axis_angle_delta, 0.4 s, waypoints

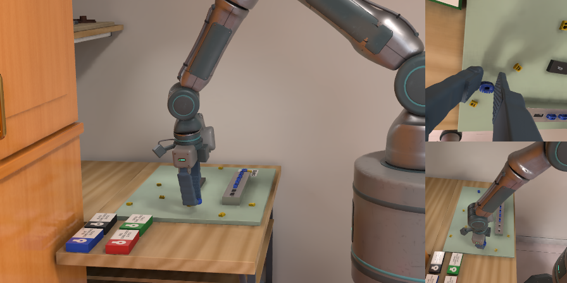R 559 52 49, 1 -18 -98, 22 -96 18, 22. Base. Camera -235 1508 536, 44 -87 -21, -89 -45 -1

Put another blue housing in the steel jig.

position: -0.6 -1.3 1.4; rotation: 0.16 0.06 -0.98 34.7; gripper: 1.8
